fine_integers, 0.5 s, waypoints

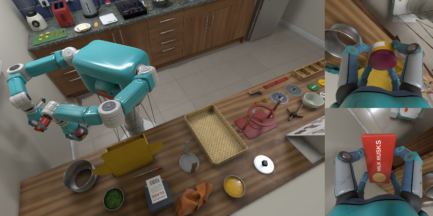R 441 -258 1028, 1 -8 -100, 58 82 -6, 77, tips 0 -44 123, 45 0 123, 0 47 123, -43 0 123. L 431 35 1053, -1 21 -98, -70 -70 -14, 51, tips 0 43 123, 31 0 123, 0 -21 122, -29 0 123. Base. Camera 634 675 1870, -53 -30 -80, -42 91 -6
44061,-25823,102773,9368,29581,-1161,7735,0,-4412,12322,4490,0,12323,0,4662,12314,-4297,0,12342,43065,3492,105294,-27284,11141,1356,5117,0,4349,12277,3113,0,12270,0,-2108,12170,-2871,0,12270,0,0,0

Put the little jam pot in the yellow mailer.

44019,-25795,102803,9365,29581,-1165,6269,0,-3456,12214,3098,-500,12202,100,3657,12214,-3097,-400,12242,43026,3503,105337,-27287,11145,1371,3645,0,3404,12138,1013,-200,11470,0,-760,11582,-771,-200,11470,1977,-1108,3034
